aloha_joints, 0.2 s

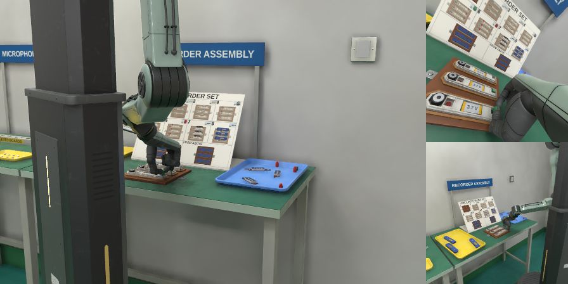R joints -73 -16 96 -41 -68 80, 286 271 26, 6 1 -100, 99 9 6, 0, tips 22 42 129, 24 69 131, 8 53 80, -13 50 71. Torso joints 831. Base. Camera -462 -854 399, 64 75 -19, 76 -65 1
[-1.282, -0.288, 1.681, -0.710, -1.189, 1.395, 0.00, 0.022, 0.042, 0.129, 0.024, 0.069, 0.131, 0.008, 0.053, 0.080, -0.013, 0.050, 0.071, 0.831, 0.000, 0.000, 0.000]

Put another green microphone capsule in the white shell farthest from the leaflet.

[-1.281, -0.285, 1.670, -0.712, -1.182, 1.402, 0.00, 0.023, 0.044, 0.127, 0.025, 0.066, 0.129, 0.008, 0.053, 0.081, -0.013, 0.050, 0.071, 0.831, 0.000, 0.000, 0.000]
